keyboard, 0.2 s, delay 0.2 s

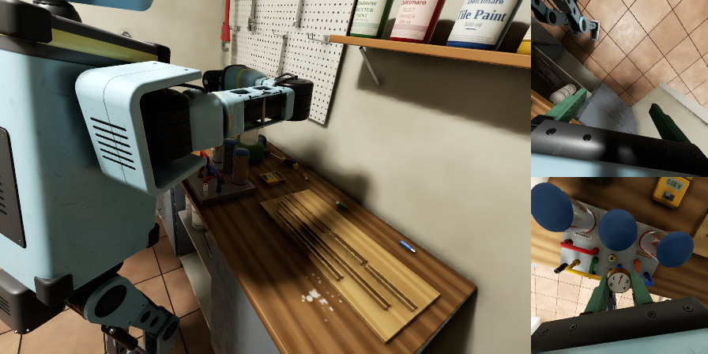R -141 359 849, 0 100 0, 89 0 -45, 36. L -689 344 914, 1 100 0, -91 1 42, 110. Base. Camera 538, 6 50 86, 99 -12 0

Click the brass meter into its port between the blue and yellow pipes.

R> a3 f35 w2 x14
